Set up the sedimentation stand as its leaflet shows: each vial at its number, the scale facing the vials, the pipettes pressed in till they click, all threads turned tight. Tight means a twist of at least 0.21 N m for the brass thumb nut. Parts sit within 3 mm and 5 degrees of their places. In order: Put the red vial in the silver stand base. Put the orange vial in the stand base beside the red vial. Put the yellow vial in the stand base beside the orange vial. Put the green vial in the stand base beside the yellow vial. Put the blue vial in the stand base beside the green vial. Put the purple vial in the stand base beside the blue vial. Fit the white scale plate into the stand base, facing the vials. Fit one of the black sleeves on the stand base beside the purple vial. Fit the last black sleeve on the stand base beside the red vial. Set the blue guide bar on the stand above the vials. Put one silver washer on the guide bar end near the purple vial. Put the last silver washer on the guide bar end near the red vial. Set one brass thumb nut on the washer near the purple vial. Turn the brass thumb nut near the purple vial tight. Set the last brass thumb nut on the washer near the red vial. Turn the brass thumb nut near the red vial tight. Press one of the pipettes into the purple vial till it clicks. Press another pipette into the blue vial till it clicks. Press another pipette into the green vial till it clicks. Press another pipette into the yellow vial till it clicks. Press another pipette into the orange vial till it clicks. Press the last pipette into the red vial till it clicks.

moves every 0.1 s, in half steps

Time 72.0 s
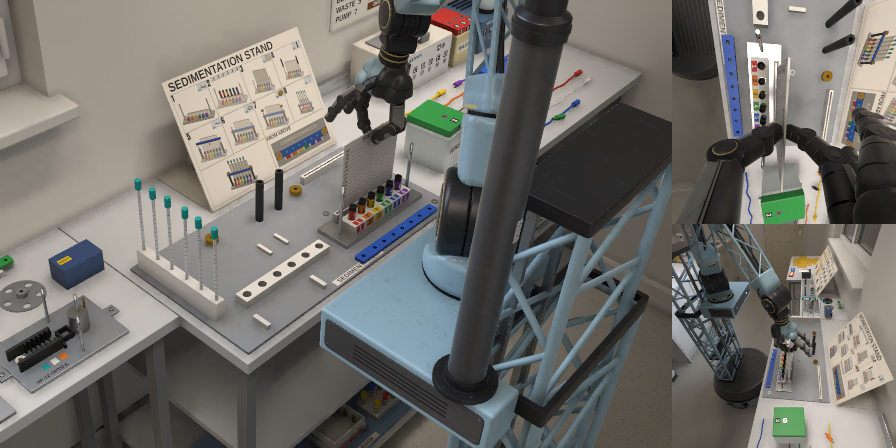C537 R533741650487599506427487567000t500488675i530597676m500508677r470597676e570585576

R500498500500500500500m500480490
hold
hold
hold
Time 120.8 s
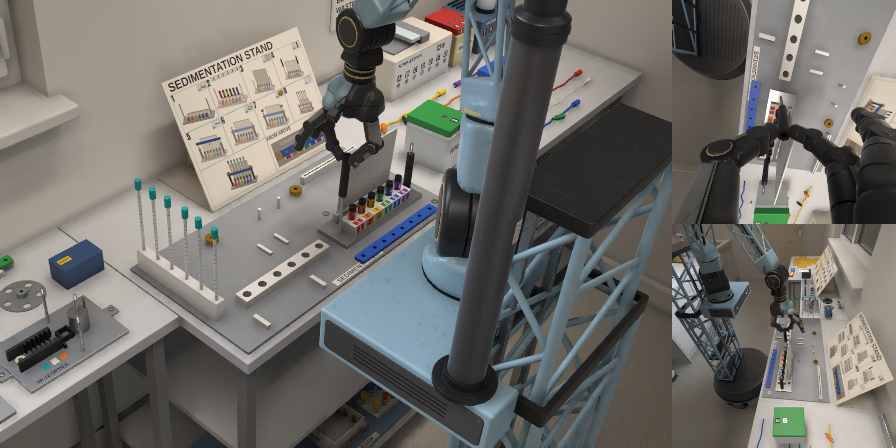C537 R518736620495600504415494552011t500481675i530596676m500516677r470595676e564577559

hold
hold
hold
R498512500
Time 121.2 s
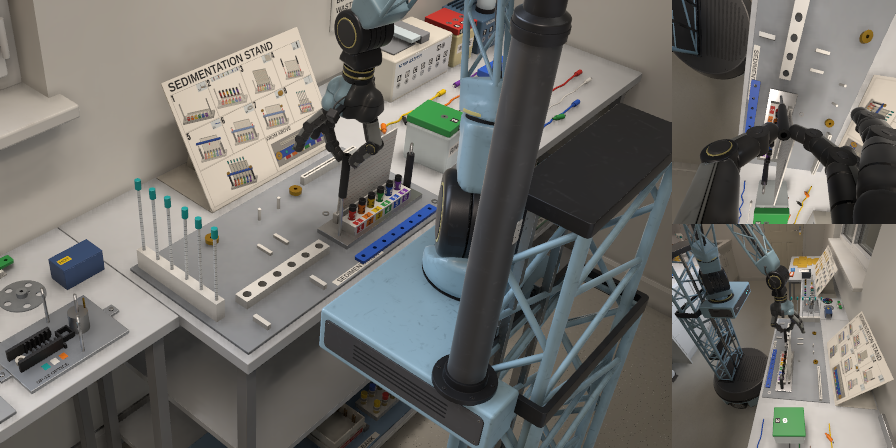C537 R518737620496600504415494552011t500481675i530596676m500516677r470595676e563577560

R498526500
R500550500
R502566500
R500578498
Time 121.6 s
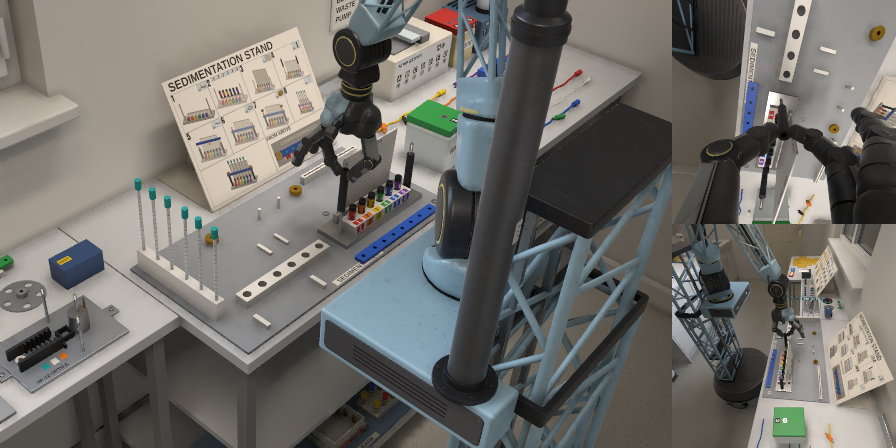C537 R518748620496600504414494552011t500481675i530596676m500516678r470595676e561580568

R500578500
R502568500
R502554500
R502538500
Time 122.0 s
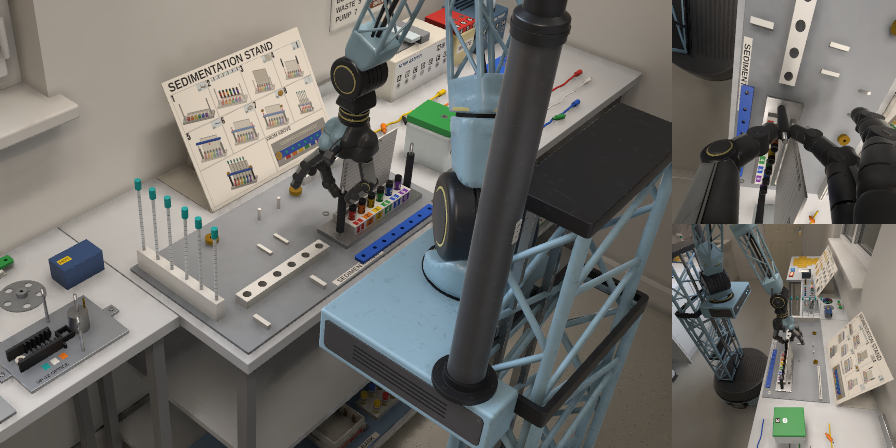C537 R518761620496600504414494552011t500481675i530596676m500516678r470595676e556587579

R502524500
hold
R502502500
hold
hold
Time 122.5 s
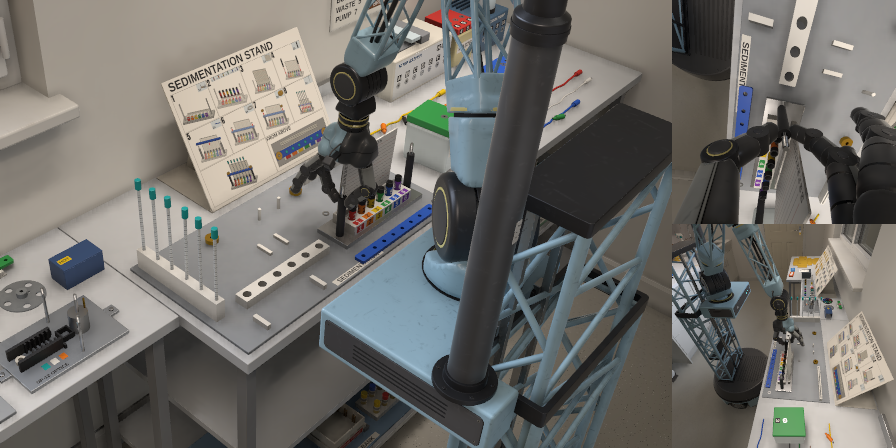C537 R518762620496600504414494551011t500482675i530596676m500516678r470595676e554589581

R500500500
hold
hold
hold
R500500500
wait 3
Ri500499501m500484494
R502502500t500505498i500499500m500492497
R502502500500498500500t500499500i500500499m500499500
Ri500501500m500501500
R502502500500498500500t500499500i500501500
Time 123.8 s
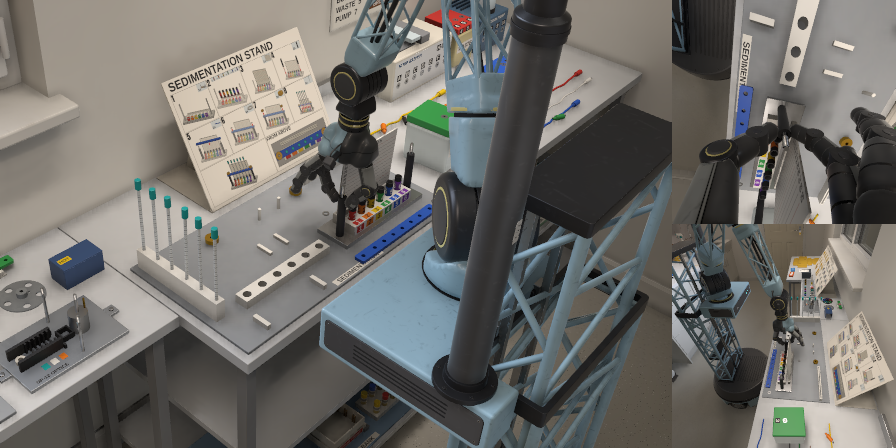C537 R518762620496600504414494551014t500480675i530596676m500518678r470595676e554589581

R502500500500498500500t500499500
R500496500t500498500m500501500
R500486500500498500500t500495500i500503498m500505499r500504498
R500470500t500494500i500516491m500507499r500516491
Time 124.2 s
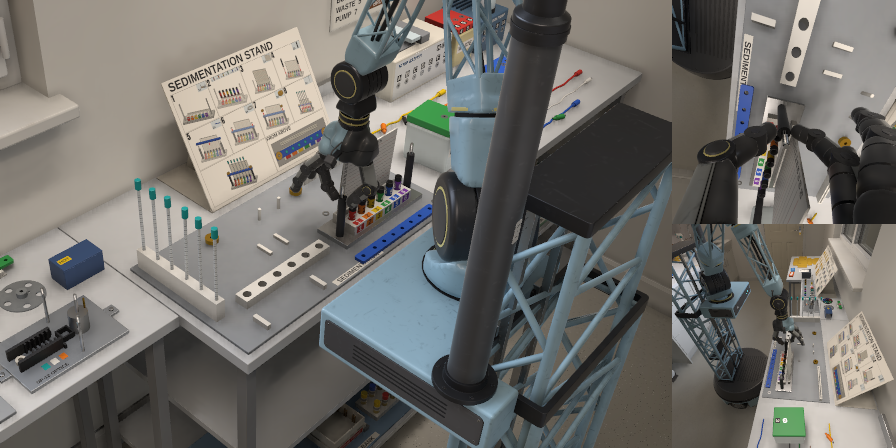C537 R518761620496600504413494549020t500477675i530597675m500521678r470597675e555588581

R500444500i500520489m500505500r500520489
R500422502i500519488r500520488
R504414508500502502500i500513490r500514489
R511420517500504502500i500506495
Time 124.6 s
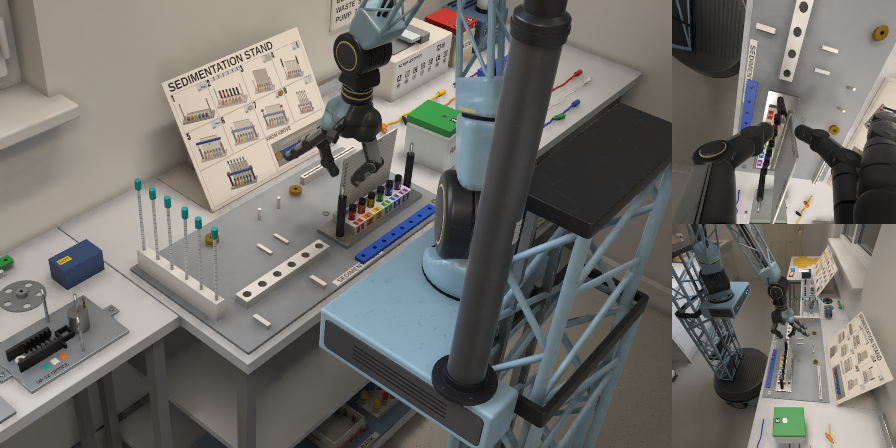C537 R519746621495600505414493550027t500474675i530617663m500525678r470618663e561581569

R522432539500508504500r500505496
R533444558502512506500i500505496r500509492
R543460576502516508500i500505496r500508493
R547472581504518508500r500504496
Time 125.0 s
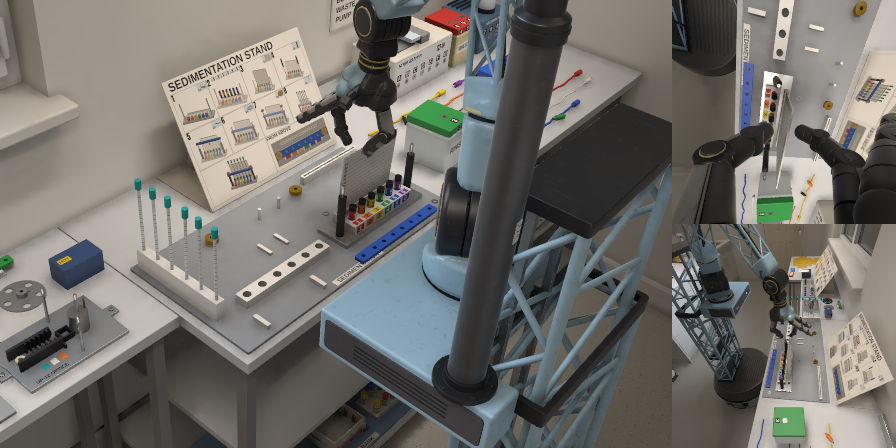C537 R525735633492599507419489557028t500474675i530623658m500525678r470625657e568578563

R543486576504516506500
R538496562504514506500i500502498
R527506545504510504500
R518512531502508502500
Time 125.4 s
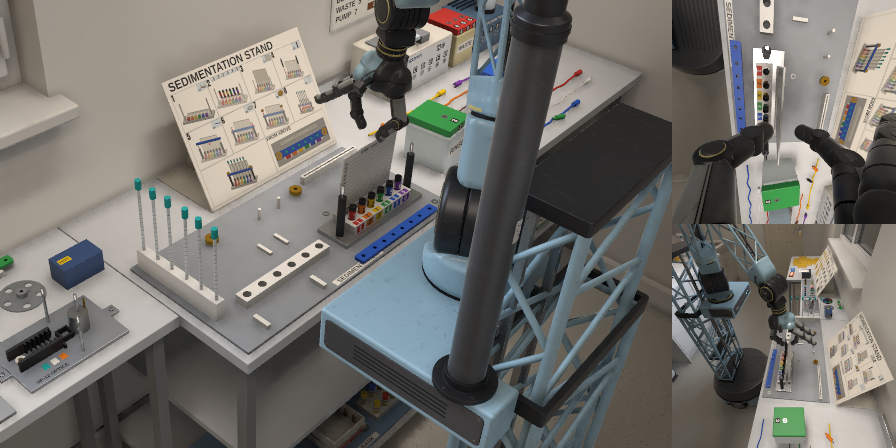C537 R532735645489599510425485564028t500474675i530623659m500525678r470625657e573580567

R507520516
R502526506i500503497
R500520502502500500500
R500510498
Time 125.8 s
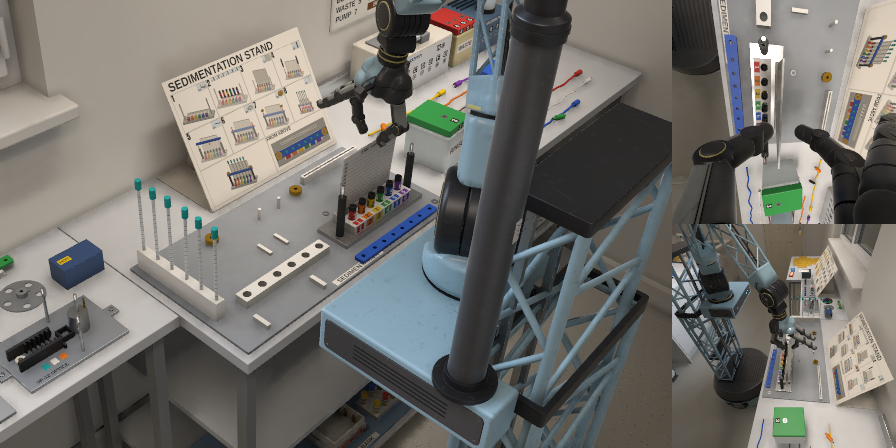C537 R533739647489599510426485565028t500474675i530623659m500525678r470625657e573583571

hold
hold
hold
R500510500t500503500i500502498m500497500
R500520498t500504500m500496500
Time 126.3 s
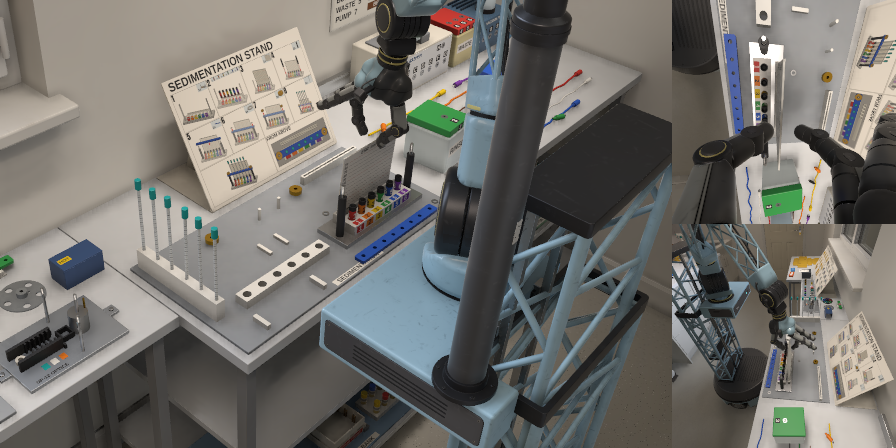C537 R533740647489599511426484565025t500475675i530622659m500523678r470625657e573583572

R500532498m500495500
R500534500t500504500m500495500
R500530500t500504500m500495500
R500520500t500504500m500495500
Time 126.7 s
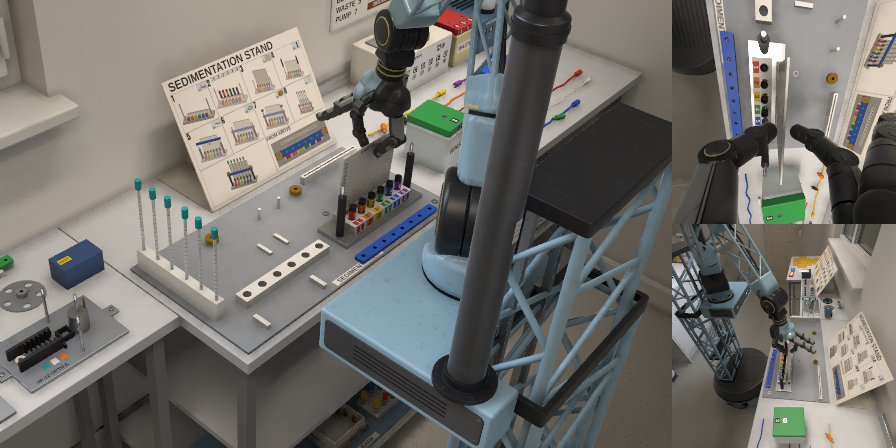C537 R533746646489599510426485565015t500479675i530621660m500518678r470625657e572586577

Rt500504500m500495500
Rt500504500m500495500
R500500500t500504500m500495500
Rt500504500m500495500
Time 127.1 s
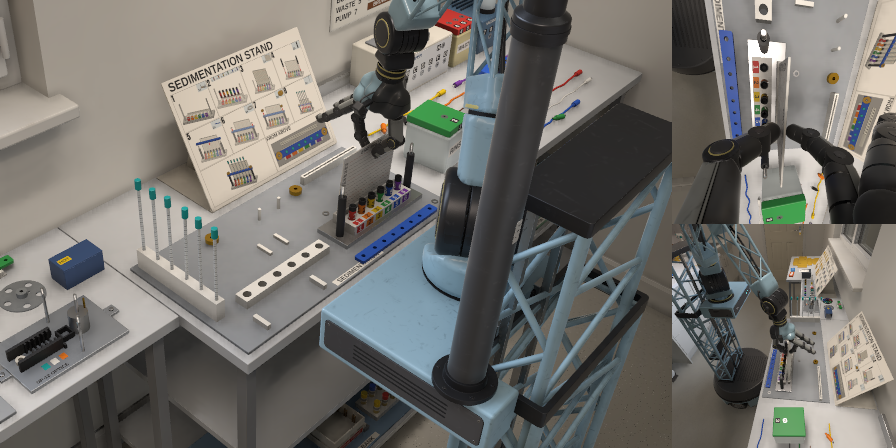C537 R533747647489599511426485565004t500484675i530621660m500512678r470625657e572586577

Rt500504500m500495500
Rt500504500m500495500
Rt500501501m500499500
Rt500504498i500502498m500492496r500498502
Rt500509496i500498501m500484492r500493506
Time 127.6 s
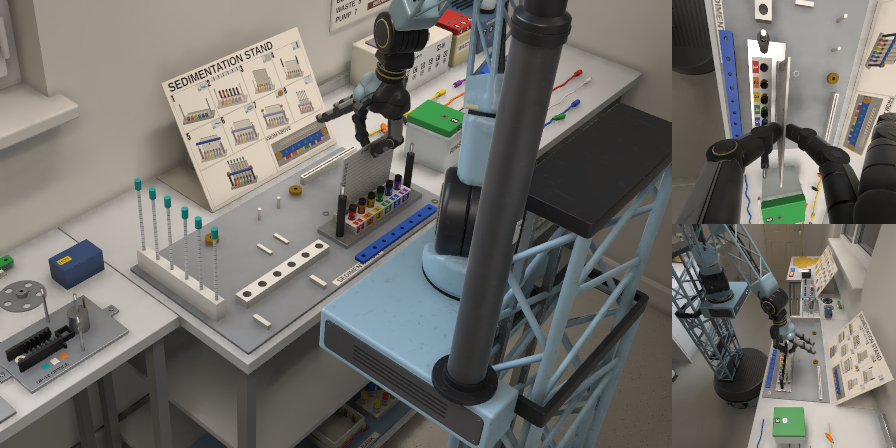C537 R533747647489599511426484565000t500486676i530621661m500509678r470624658e572586577

Rt500513494i500494504m500478489r500493506
Ri500493505m500479489r500492506
R500498500t500513494i500495503r500492506
R498496500i500498501r500492506
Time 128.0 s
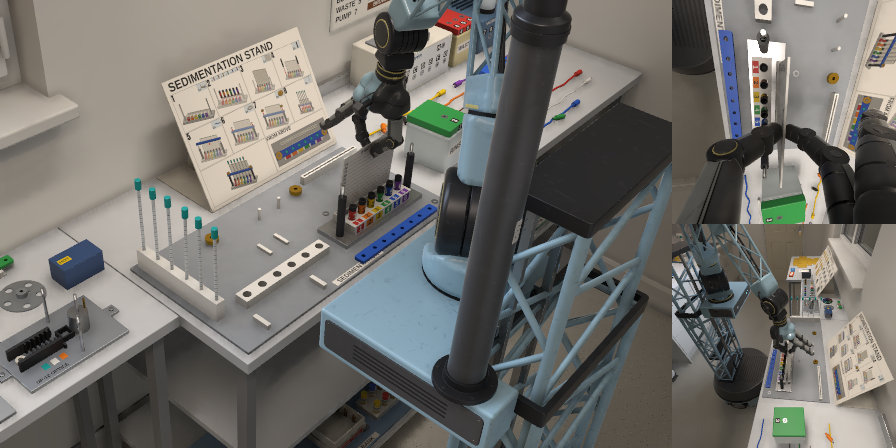C537 R533747647489599511426485565000t500487675i530607671m500508677r470614665e572586578

R496496502498500498500i500501499r500492505
R492496506i500503498r500492505e498504506
R490498509498500496500r500492505e496506508
R492498508498500496500i500504497r500492505e492506508
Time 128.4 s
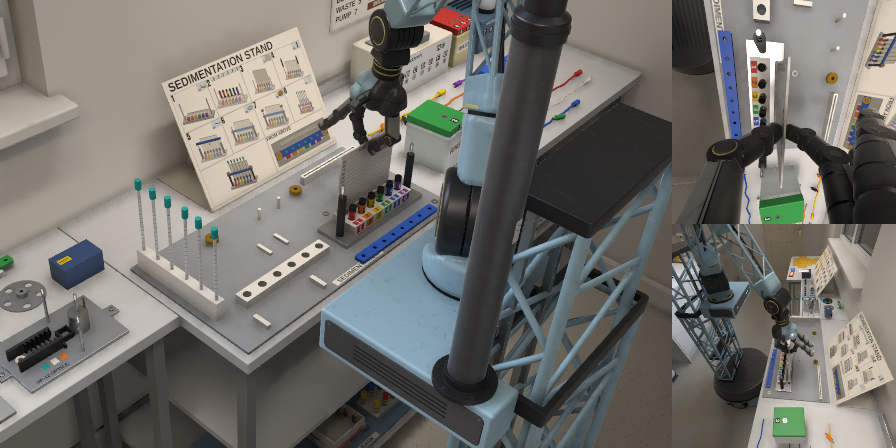C537 R531747648491599509425487565000t500487675i530604673m500508677r470604672e571587578

R492498506r500492504
R494500504498500498500
R498502500r500495502
R500504500
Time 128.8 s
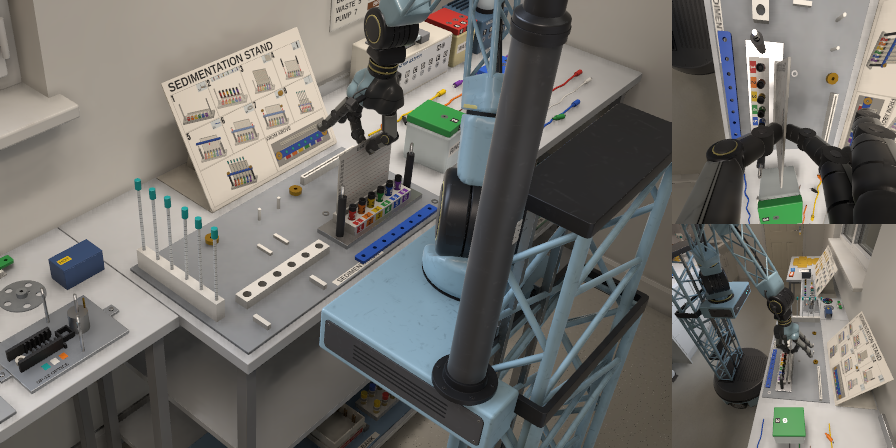C537 R530747649492599508425489565000t500487675i530602674m500508678r470597675e570587580

hold
hold
R502500498
R502500496502500502500
R504500496
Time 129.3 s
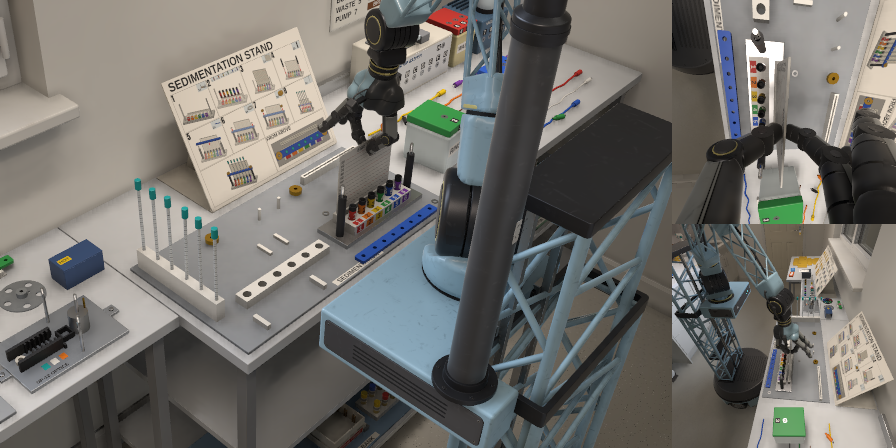C537 R531747648491599508425488565000t500487675i530602674m500508677r470596676e570587580

hold
R502498498
hold
hold
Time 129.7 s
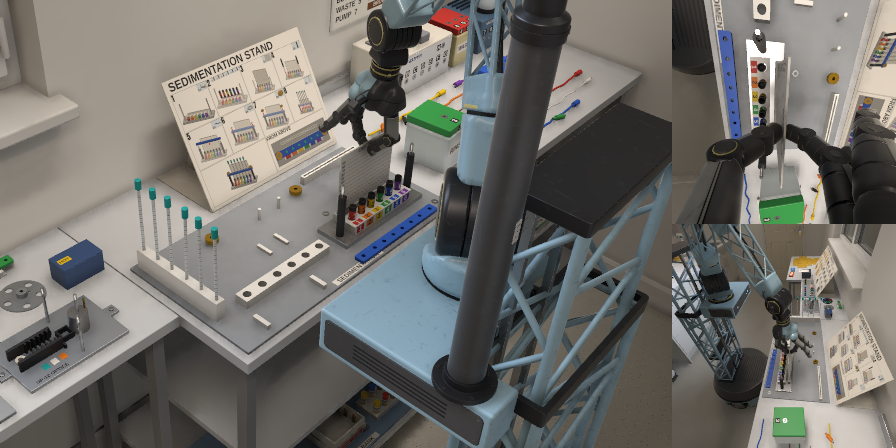C537 R531747648491599509425487565000t500487675i530602674m500508677r470596676e570587579

hold
R500500500500500502500t500510496i500505497m500484493
R500500500498500502500t500503499i500502499m500495498
R500500500498500502500t500499500i500501500m500501500
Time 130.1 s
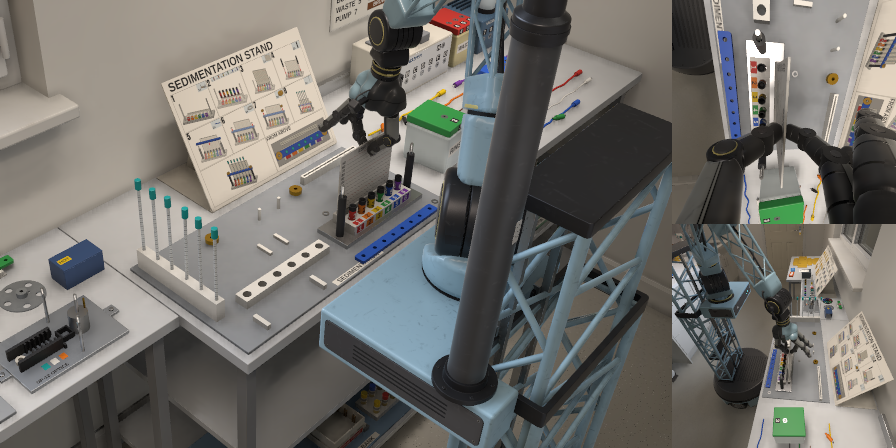C537 R531747648490599509425487565000t500487675i530603674m500508678r470596676e571587579

R500500502498500502500
R500498500t500499500i500499500
R500496500498500502500t500499500i500498501m500500499
R500484500t500497500i500502499m500504500r500505497
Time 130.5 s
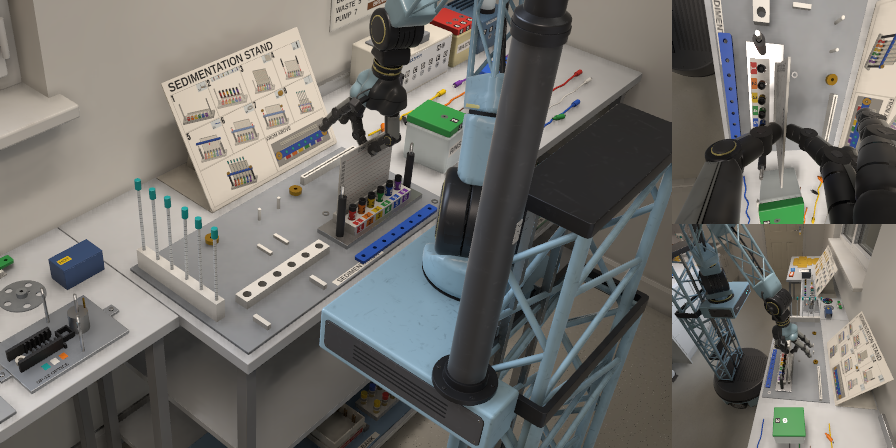C537 R531747648489599507425487565001t500485676i530601674m500510678r470596676e573588580

R500470500t500492500i500509495m500509500r500513493
R500452498t500489500i500514490m500512500r500520489
R500446496500498500500t500488500i500515489m500512500r500519488
R499452490500490500500t500488500i500514489m500512500r500514490
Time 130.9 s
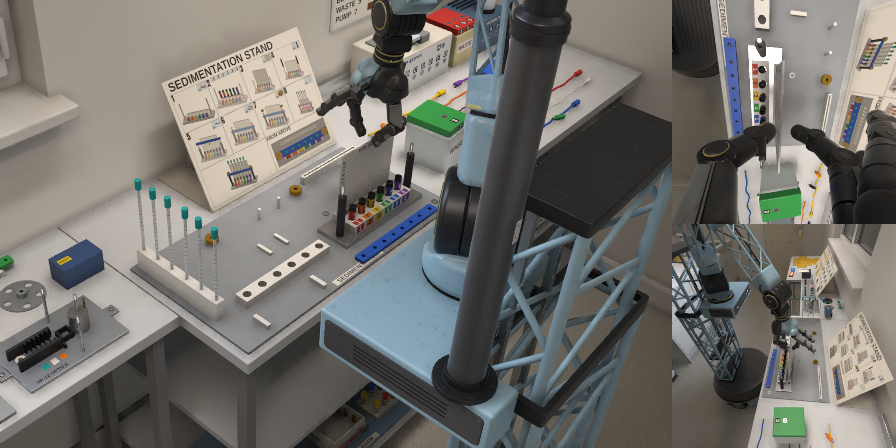C537 R531738648489599507425487565022t500476676i530614666m500521678r470616664e573584573

R501468482500484500500t500488500i500510492m500511500r500506495
R500482472502474500500t500489500i500506495m500510500r500505496
R502492464502466500500t500494500r500504496
R502500458502462500500i500501499r500503497
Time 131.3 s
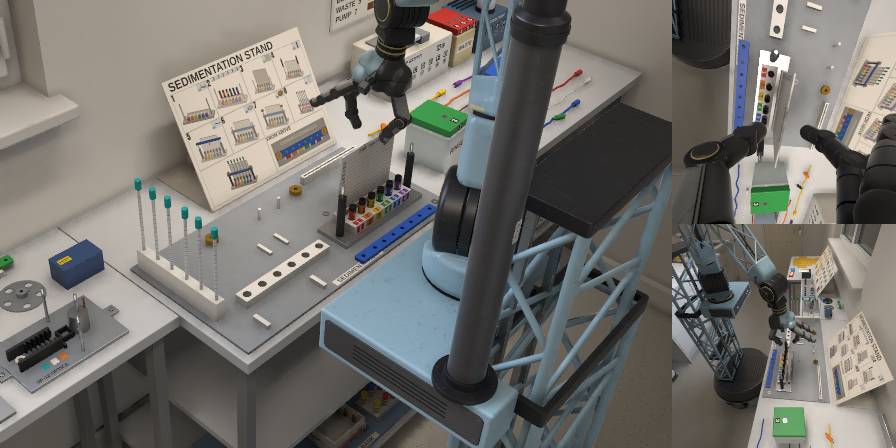C537 R531734642488599507415486551046t500464676i530624657m500533678r470622660e576581567

R502508458502462500500r500504496
R500516458502462500500
R499518456502462500500i500502498
R501522456502462500500
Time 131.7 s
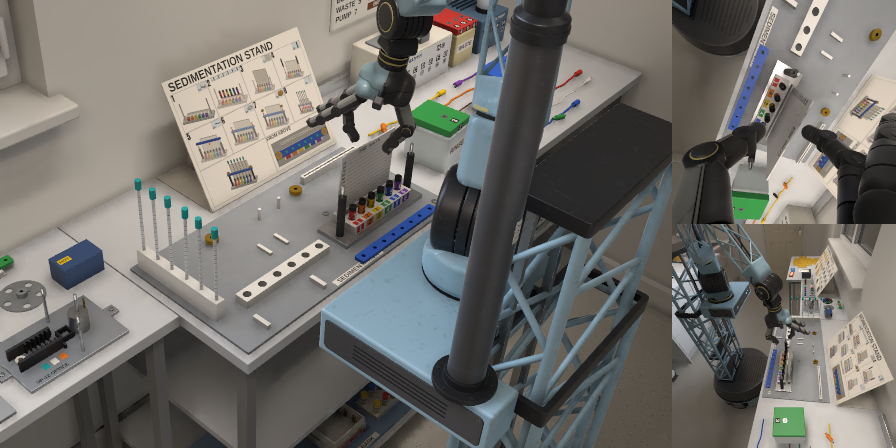C537 R531736634487599505405486526048t500463676i530623659m500534678r470621660e579580565

R502524458502462500500
R502528458502462502500
R500528458502462502500
R502530458502462502500
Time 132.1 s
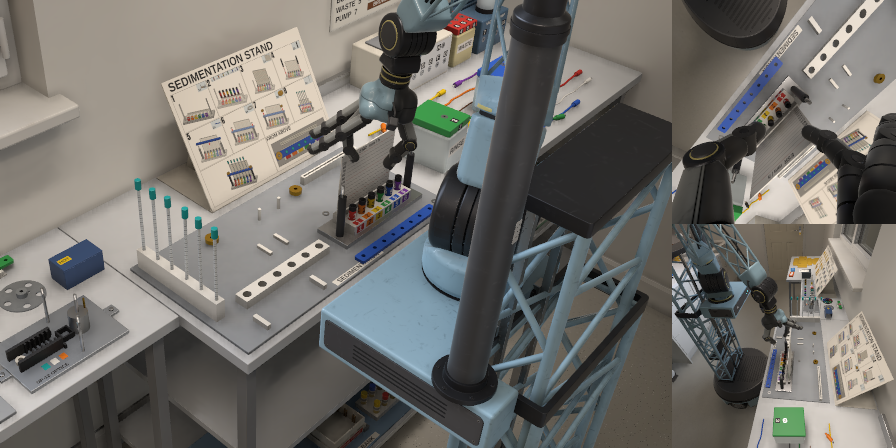C537 R532742625485599503401485499048t500463676i530623659m500534678r470621660e583581566

R502532458502462500500
R502536458502462502500
R499536456502462502500
R502536458502462502500
